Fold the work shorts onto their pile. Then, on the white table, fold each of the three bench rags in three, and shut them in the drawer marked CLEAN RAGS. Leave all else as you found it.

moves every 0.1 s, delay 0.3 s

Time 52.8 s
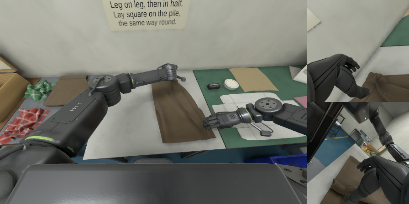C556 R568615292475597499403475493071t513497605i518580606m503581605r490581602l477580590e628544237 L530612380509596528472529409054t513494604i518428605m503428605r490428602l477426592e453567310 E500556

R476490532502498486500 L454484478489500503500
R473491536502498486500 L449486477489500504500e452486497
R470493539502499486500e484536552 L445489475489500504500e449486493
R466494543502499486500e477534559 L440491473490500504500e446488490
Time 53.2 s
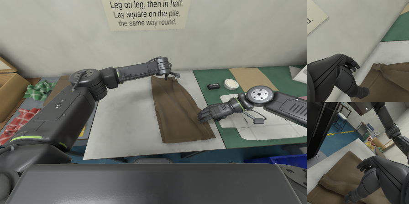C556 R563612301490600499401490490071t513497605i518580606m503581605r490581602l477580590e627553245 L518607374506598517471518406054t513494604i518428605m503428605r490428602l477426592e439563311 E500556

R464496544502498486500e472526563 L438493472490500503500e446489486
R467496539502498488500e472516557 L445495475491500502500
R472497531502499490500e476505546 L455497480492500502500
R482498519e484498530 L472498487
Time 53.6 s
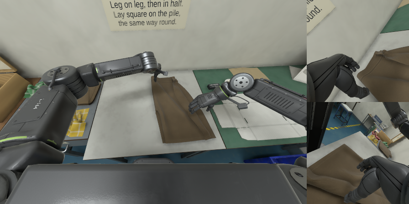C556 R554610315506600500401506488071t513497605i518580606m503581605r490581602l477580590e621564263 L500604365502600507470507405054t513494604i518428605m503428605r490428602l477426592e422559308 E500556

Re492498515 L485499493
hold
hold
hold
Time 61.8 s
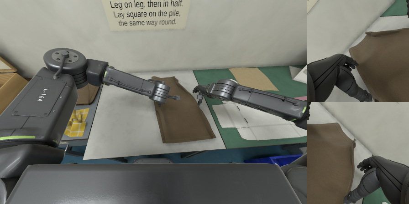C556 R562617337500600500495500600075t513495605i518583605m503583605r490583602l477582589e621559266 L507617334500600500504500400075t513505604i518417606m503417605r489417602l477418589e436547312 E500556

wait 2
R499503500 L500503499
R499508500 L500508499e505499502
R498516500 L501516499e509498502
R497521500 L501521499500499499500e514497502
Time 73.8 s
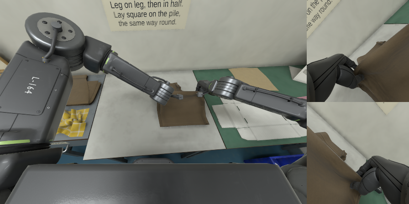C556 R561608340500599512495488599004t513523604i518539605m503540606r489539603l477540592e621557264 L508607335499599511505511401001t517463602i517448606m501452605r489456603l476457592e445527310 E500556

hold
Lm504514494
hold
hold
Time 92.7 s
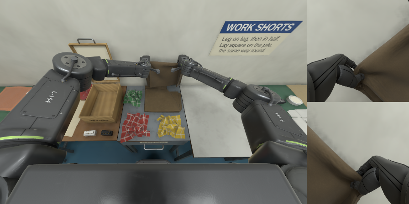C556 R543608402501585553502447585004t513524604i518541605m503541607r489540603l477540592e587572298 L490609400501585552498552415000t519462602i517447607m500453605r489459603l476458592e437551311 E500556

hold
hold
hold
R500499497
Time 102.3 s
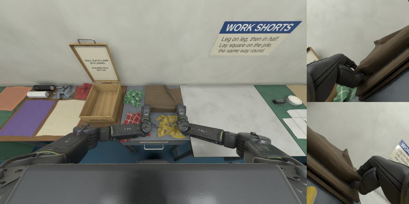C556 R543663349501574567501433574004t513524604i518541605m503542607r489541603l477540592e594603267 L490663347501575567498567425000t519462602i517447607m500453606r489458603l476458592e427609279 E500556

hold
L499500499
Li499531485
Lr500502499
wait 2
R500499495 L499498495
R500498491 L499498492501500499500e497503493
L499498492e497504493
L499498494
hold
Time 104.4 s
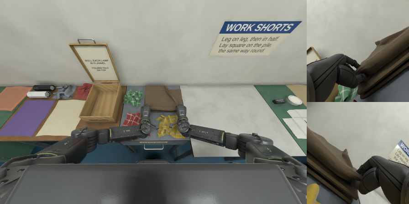C556 R543663346501574567502433574010t513527603i518549606m502551606r488552604l474554593e595603266 L490663345502574567499567426010t517469603i520446605m502447605r488445603l475446593e426610275 E500556

R500496500t500498500m500501500 L500496500t500502500i499499500l501496499
R500496500t500501500i500499500 L500496500m500501500
R500496500 L500496500t501497500
R500496500i500499500 L499496500
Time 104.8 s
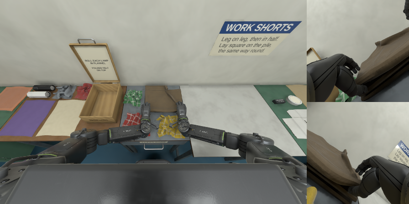C556 R543662347501574567502433574040t513513604i518565605m504565605r489564602l476565592e595602266 L490661345501574567498567426041t511488604i517435605m503435605r490435602l477435592e425611275 E500556

R500496499t500501500 L499496499
R499496493499500500500 L499497493499500500500e497503494
R499497486498500500500 L500497486e496507486
R499496477497500500500 L500496477498500500500e493510478
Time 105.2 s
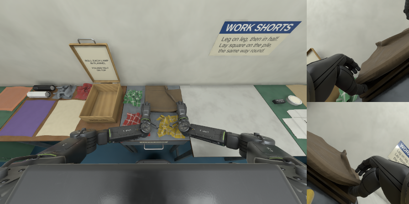C556 R543661347501574567502433574038t513514605i518564605m503564605r489565602l476566592e596602266 L490660345501574567498567426038t512486604i517435605m504436605r490435602l477434592e425610275 E500556

R499494472496500500500 L500494472496500500500e491510475
R501490470493499499500 L497490471492501500500
R502486472488497499500 L494486474488502500500
R505479475484495499500 L490479477485503500500
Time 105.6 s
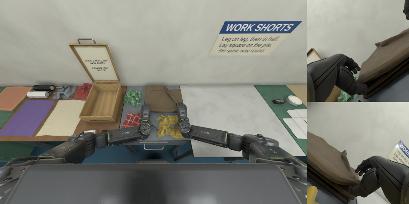C556 R543659341501576565502435576037t513514605i518564605m503564605r489565602l476566592e598601264 L490659340501576565498565424037t512485604i517435605m504436605r490435602l477434592e423613269 E500556

R508473477482494500500 L486474480483504501500
R510469478481494500500 L482470482482504501500
R511468479481493499500 L480469485481505501500
R512470481482492498500e527459499 L480470487481506502500
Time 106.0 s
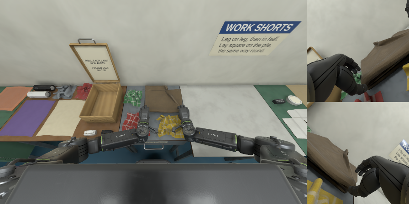C556 R545654333500585553498447585037t513514605i518564605m503564605r489565602l476566592e606594261 L488654332502585553496553415037t512485604i517436605m504436605r490435602l477434592e415611266 E500556

R514472482482492498500 L480471490482507502500
R517474483482491498500 L479473491482508503500
R520474484482491497500 L478474492482509503500e471467513
R522475485482491497500 L477475493482509503500e471462516
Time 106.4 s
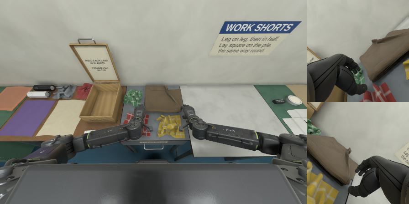C556 R549645326498594534490466593037t513514605i518564605m503564605r489565602l476566592e615582260 L481645327503594534490535407037t512485604i517436605m504436605r490435602l477434592e405605268 E500556

R523476486483491497500 L477477495483509503500e473461515
R521480488486492498500 L479481497486508502500
R517484491489494499500 L484485498489506502500
R510490494 L490490498493504501500
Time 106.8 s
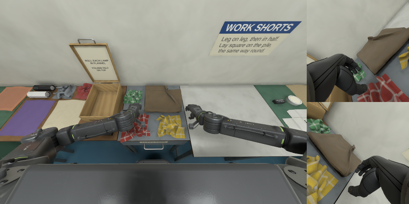C556 R556638321498599515480485597037t513514605i518564605m503564605r489565602l476566592e622569257 L474637325502599516480516403037t512485604i517436605m504436605r490435602l477434592e396594272 E500556

hold
hold
hold
L499499500
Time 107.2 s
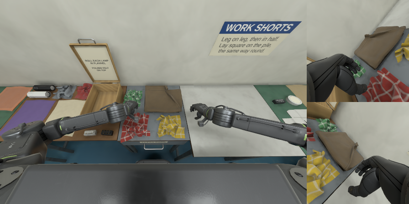C556 R560634319499600505475494597037t513514605i518564605m503564605r489565602l476566592e624563254 L470634324501600506474506404037t512485604i517436605m504436605r490435602l477434592e392588273 E500556

hold
R500500499 L499500499
R500504499e500505501 L499504499e500505500
R500511499e500512501 L499512499e500512500
R500521499e500521501 L500521499e501521500
R500529499e499527502 L500529499e501527500
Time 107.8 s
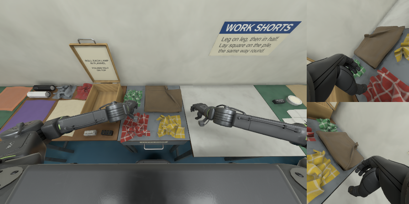C556 R560634318499600505475495597037t513514605i518564605m503564605r489565602l476566592e624563254 L470634324501600505474505404037t512485604i517436605m504436605r490435602l477434592e392588273 E500556

R499533499e499531502 L500533499e501530500
R499532499e499532502 L500532499e501531500
R500531499e499531501 L500531499e501531500
R500529499e500530500 L499529499e500530500
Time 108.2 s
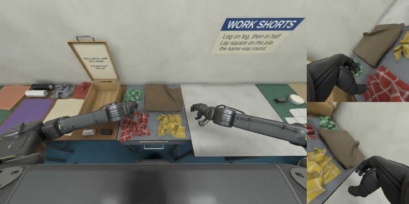C556 R560635318499600505475495597037t513514605i518564605m503564605r489565602l476566592e624564254 L470635324501600505474505404037t512485604i517436605m504436605r490435602l477434592e392589273 E500556

R500528499e500530500 L499528499e500529500
R500524499e500528500 L499524499e500527501
R500516499e501521500 L500516499e500521502
hold
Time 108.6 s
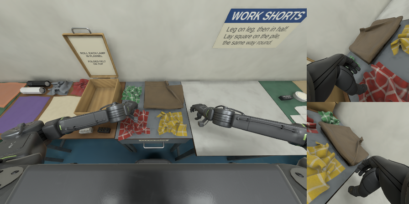C556 R560635318499600505475495597037t513514605i518564605m503564605r489565602l476566592e624564254 L470635324501600505474505404037t512485604i517436605m504436605r490435602l477434592e392589273 E500556

hold
R499500499
hold
hold
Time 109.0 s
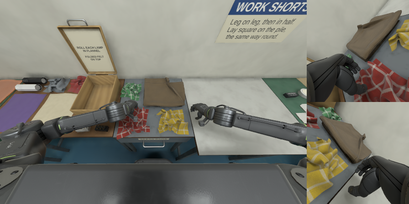C556 R560633318499600505475495597037t513514605i518564605m503564605r489565602l476566592e624562254 L470633324501600505474505404037t512485604i517436605m504436605r490435602l477434592e392587273 E500556

R499499500m500499500l500499500
R496496505501500500500t500506500i500494500m500494500r500494500l500493500
R491492513503501501500t500512500i500489500m500488500r500489500l500488500
R485486523506501501500t500512500i500489500m500488500r500489500l501488500
R480482532508502502500t500511500i500489500r500489500l501494500
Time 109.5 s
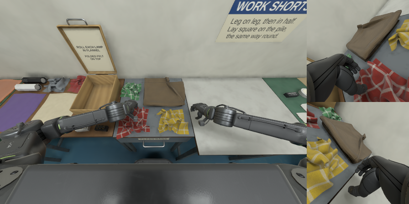C556 R560633319499600505475495597035t513515605i518563605m503563605r489563602l476564592e624562254 L470633324501600505474505404037t512485604i517436605m504436605r490435602l477434592e392587273 E500556

R477480538509502502500t500503500i500495500m500494500r500495500l500495500
R475481540510502502500t500504500i500495500r500496500l500496500
R474484540510502502500t501510497i500495499m500496499l500497500
R473488541510502502500t500502500i500498500m500499500
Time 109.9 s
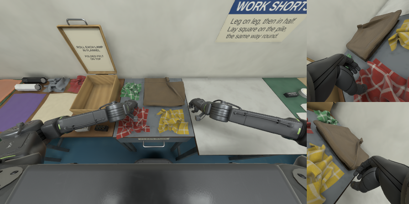C556 R555628328497599512477488596009t513528605i518550605m503550606r489550602l477553592e622565260 L470633324501600505474505404037t512485604i517436605m504436605r490435602l477434592e392587273 E500556

R472492542509502502500
R471496543507502502500t499497501
R470499544506502501500e470516536
R468500545505502501500
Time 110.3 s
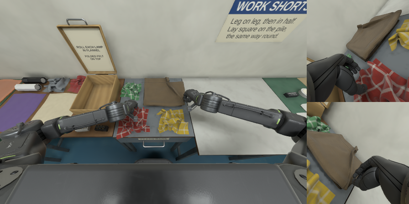C556 R546624342496597522479477595003t513532604i518547605m503548605r489549602l477550592e616571270 L470633324501600505474505404037t512485604i517436605m504436605r490435602l477434592e392587273 E500556

R466502545504502501500
R465502546504502501500
R465503546504502501500
R465504547504502500500
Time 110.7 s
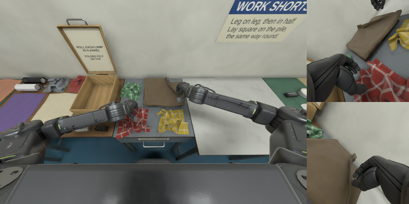C556 R537624357495596527481472594004t513531604i518547605m503548606r489549602l477550592e606576281 L470633324501600505474505404037t512485604i517436605m504436605r490435602l477434592e392587273 E500556

R466505546504502500500e454508531
R468506545504502500500
R471507543504502501500
R474507541504502501500
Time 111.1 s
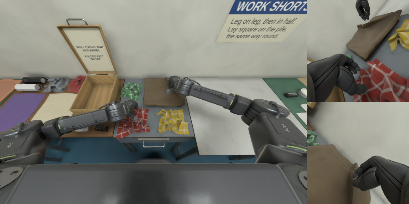C556 R526626372495595531484469594004t513531604i518547605m503548606r489549602l477550592e592580292 L470633324501600505474505404037t512485604i517436605m504436605r490435602l477434592e392587273 E500556

R479508539
R483511536503502500500
R488518533503501500500
R492525529
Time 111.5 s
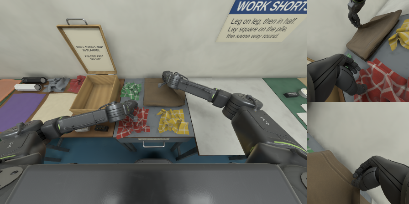C556 R517628386495594534486465593004t513531604i518547605m503548606r489549602l477550592e578582299 L470633324501600505474505404037t512485604i517436605m504436605r490435602l477434592e392587273 E500556

R496528523
R499526516
R504518509
R509510504
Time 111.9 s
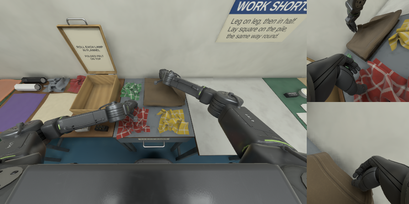C556 R514635396495593536487464592004t513531604i518547605m503548606r489549602l477550592e566584302 L470633324501600505474505404037t512485604i517436605m504436605r490435602l477434592e392587273 E500556

R516504501e505498500
R521501499e512497499
R524500499e515497498
R525500499e516498497
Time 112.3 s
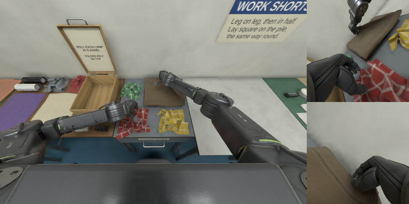C556 R515639399495593536487463592004t513531604i518547605m503548606r489549602l477550592e562585302 L470633324501600505474505404037t512485604i517436605m504436605r490435602l477434592e392587273 E500556

R526501498e517499497
R524501497e517499496
R519501497e512500497
Re506500498
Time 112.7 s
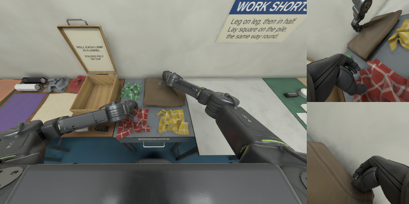C556 R523640399495593537487463592004t513531604i518547605m503548606r489549602l477550592e568584301 L470634324501600505474505404037t512485604i517436605m504436605r490435602l477434592e392587273 E500556

hold
Rt499498501
hold
Rt498498501
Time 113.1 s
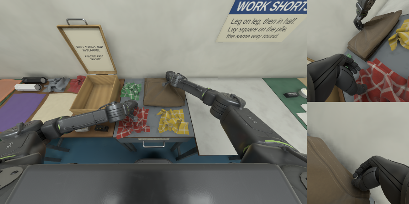C556 R527640398495593537487463592003t513532604i518547605m503548606r489549602l477550592e571584300 L470633324501600505474505404037t512485604i517436605m504436605r490435602l477434592e392587273 E500556

Rt498498500
R502500498
R507501496t498497500
R512501492
R514501487
R513501483499500500500
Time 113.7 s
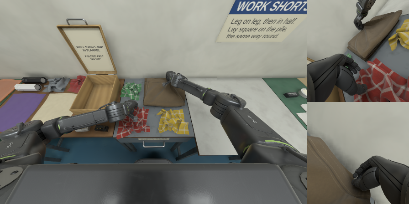C556 R528640398495593537487463592004t512531604i518547605m503548606r489549602l477550592e572584300 L470633324501600505474505404037t512485604i517436605m504436605r490435602l477434592e392587273 E500556

R511501479498500500500
R509501476t500498501
R508501474498500500500t500498501
R509500474498500500500t500497501e522499489
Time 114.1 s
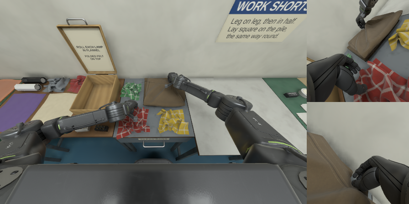C556 R532641394495593536487464592004t512531604i518547605m503548606r489549602l477550592e578585297 L470633324501600505474505404037t512485604i517436605m504436605r490435602l477434592e392587273 E500556

R510500475
R511500476498500500500t500495501
R512500477497500500500t500494501
R513500478
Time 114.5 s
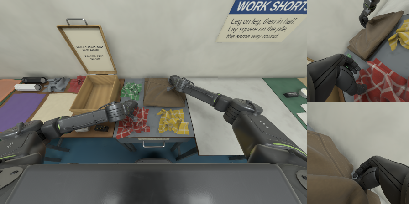C556 R534641386495594534487465593002t512533604i518547605m503548606r489549602l477550592e585585293 L470633324501600505474505404037t512485604i517436605m504436605r490435602l477434592e392587273 E500556

R513500478
R514500478498500500500t500494502
R513500478498500499500
R513500478498500499500
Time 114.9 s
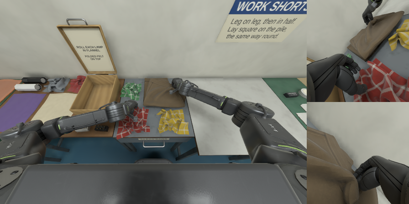C556 R538641379495595532487468594003t513532604i518547605m503548606r489549602l477550592e592585289 L470634324501600505474505404037t512485604i517436605m504436605r490435602l477434592e392587273 E500556

R512500478498500500500
R512499478497500500500t499495501
R512499477t498495501e516493489
R511498478498500500500
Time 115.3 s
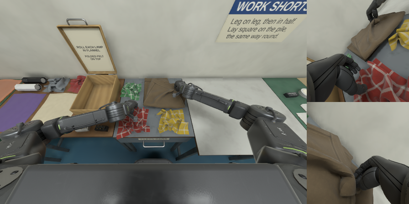C556 R542641372496595530487469594004t514531605i518547605m503548606r489549602l477550592e598584285 L470634324501600505474505404037t512485604i517436605m504436605r490435602l477434592e392587273 E500556

R510498481498500500500t498495500
R508497484
R508493486497500499500
R511487486497500499500t499498500
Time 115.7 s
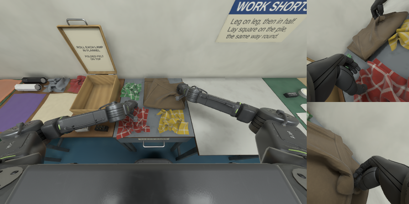C556 R546640366496596528487472595006t513529605i518547605m503548606r489549602l477550592e603582281 L470634324501600505474505404037t512485604i517436605m504436605r490435602l477434592e392587273 E500556

R515478481495500499500
R520471475494500499500t499501500
R523467469493499499500t500503500
R524467466493498499500t501504500
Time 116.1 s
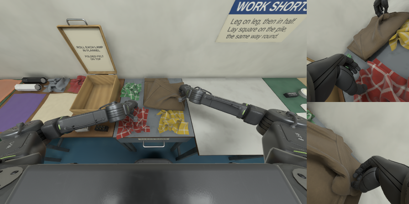C556 R549637361497597525487475596008t512527605i518547605m503548606r489549602l477550592e607579278 L470634324501600505474505404037t512485604i517436605m504436605r490435602l477434592e392587273 E500556

R523468464493497499500
R523469462493496499500
R523471459493496499500
R522473459493496499500
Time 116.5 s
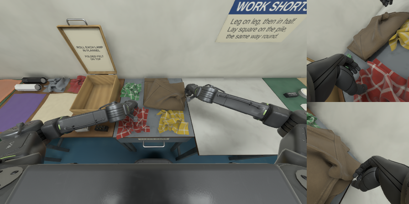C556 R556627351498598518485482597005t512530605i518547605m503548606r489549602l477550592e616570271 L470634324501600505474505404037t512485604i517436605m504436605r490435602l477434592e392587273 E500556

R518478463494497499500
R513483471495497499500
R508490481
hold
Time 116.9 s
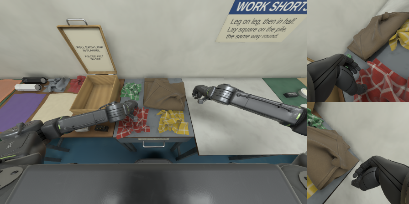C556 R563619338498599511481489598004t512531605i518547605m503548606r489549602l477550592e623561260 L470634324501600505474505404037t512485604i517436605m504436605r490435602l477434592e392587273 E500556

R501498496
hold
hold
R496500504500504500500t500495500i500505500m500505500r500505500l500505500
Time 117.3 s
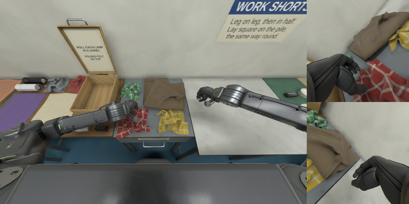C556 R565616334499600508479492597004t512531605i518547605m503548606r489549602l477550592e624558256 L470634324501600505474505404037t512485604i517436605m504436605r490435602l477434592e392587273 E500556

R492501510500507500500t500489500i500511500m500511500r501509500l499510500
R486503517500513500500t500485500i500516500m500514500r501514500l499513500e488513528
R482505523499517500500t500482500i500518500m500515500r500516500l499515500e482517537
R479507526499520500500t500483500i500517500m500517500r500518500l501517500e477519542
R478508528499522500500r500512500
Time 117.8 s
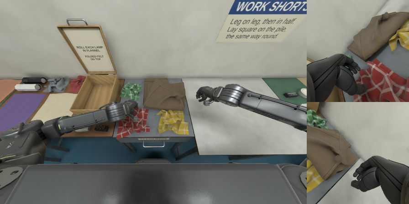C556 R564617336499600508484492598018t512524605i518554605m503555606r489555602l476557592e623560260 L470634324501600505474505404037t512485604i517436605m504436605r490435602l477434592e392587273 E500556

R478510527500522500500
R478512525500522500500
R478514523500522500500
R479516522499522500500e465515537
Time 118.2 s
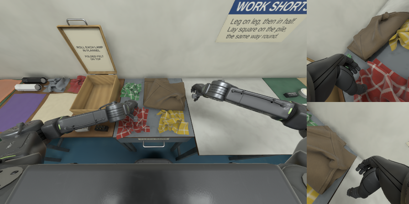C556 R558619344500600506505494600054t512506605i518573605m503573606r490574602l477575591e615566273 L470634324501600505474505404037t512485604i517436605m504436605r490435602l477434592e392587273 E500556

R479517522499522500500e464506538
R479517521499521501500e463491541
R480519521498521501500e461484541
R482521520497521501500e459485538
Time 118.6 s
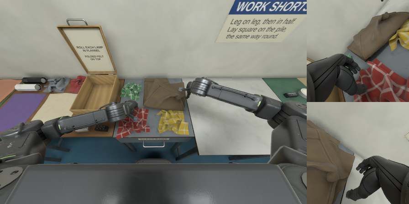C556 R551624352501600505529495595057t512505605i518574605m503574606r490574602l477576591e605572285 L470634324501600505474505404037t512485604i517436605m504436605r490435602l477434592e392587273 E500556

R487524515497517501500e465489529
R492527509498512501500e473494520
R497525504499507501500e482498512
R500521501e488500507
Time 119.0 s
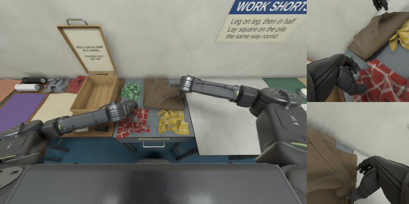C556 R545631358501600502551498586057t512505605i518574605m503574606r490574602l477576591e593568297 L470634324501600505474505404037t512485604i517436605m504436605r490435602l477434592e392587273 E500556

R500513499
hold
hold
Rt500499500
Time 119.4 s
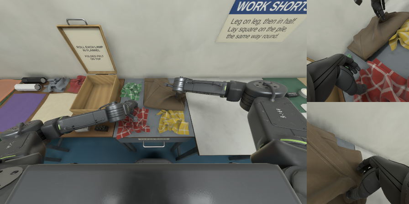C556 R544639360500600500558500582057t512505605i518574605m503574606r490574602l477576591e588567300 L470633324501600505474505404037t512485604i517436605m504436605r490435602l477434592e392587273 E500556

R501500499
hold
Rt500500499
Rt500500499
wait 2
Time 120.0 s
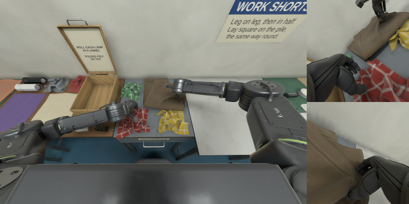C556 R544640360500600500558500582057t513504604i518574605m503574606r490574602l477576591e588567300 L470634324501600505474505404037t512485604i517436605m504436605r490435602l477434592e392587273 E500556

hold
hold
hold
R501501500t500500501
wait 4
R500499499t500504500i500495500m500495500r500495500l500494500
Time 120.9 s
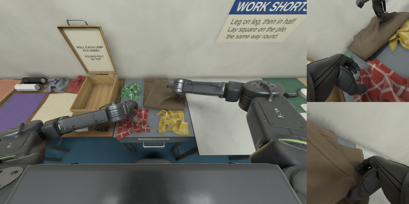C556 R544640360500600500558500582058t513504605i518574605m503574606r490574602l477576591e588567300 L470634324501600505474505404037t512485604i517436605m504436605r490435602l477434592e392587273 E500556

Re498495503
R500498499i500495500m500495500r500495500l500495500
Rt499504500i500495500m500495500r500495500l500495500e496491505
R500497499t499504500i500495500m500494500r500495500l500494500
Rt500504500i500495500m500494500r500495500e497490504
Rt500504500i500495500m500494500r500495500l500495500
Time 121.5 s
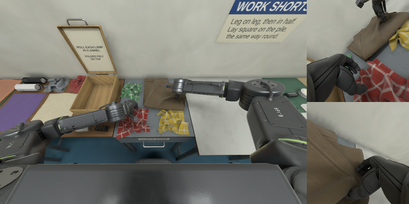C556 R544640360500600500558500582050t513506605i518569605m503569606r490569602l477569592e588565301 L470633324501600505474505404037t512485604i517436605m504436605r490435602l477434592e392587273 E500556

R501498499t500505500i500495500m500494500r500495500l500495500e497490504
Rt500505500i500495500m500494500r500495500l500495500
Rt500505500i500495500m500494500r500495500l500495500
Rt500505500i500495500m500494500r500495500l500495500
